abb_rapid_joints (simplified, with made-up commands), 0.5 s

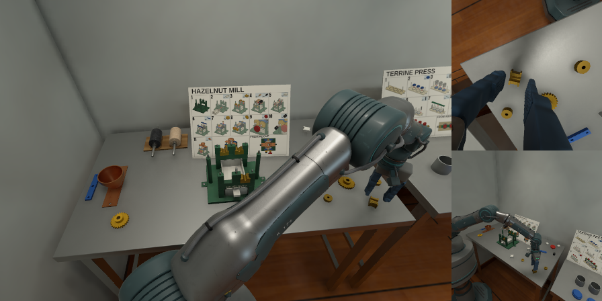R joints 61 59 63 1 59 -23, 375 -616 60, 0 2 -100, 62 78 2, 40. Torso joints 192. Base. Camera -79 -86 713, 74 -6 -67, -10 -100 -2
MoveAbsJ [61.0,58.5,63.5,0.7,58.6,-23.0], v10, fine, tool0;
g_MoveTo 39.7;
Set_torso [192.2];
Set_base [0.0,0.0,0.0];

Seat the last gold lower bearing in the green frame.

MoveAbsJ [61.4,60.7,59.6,0.0,59.7,-23.8], v40, fine, tool0;
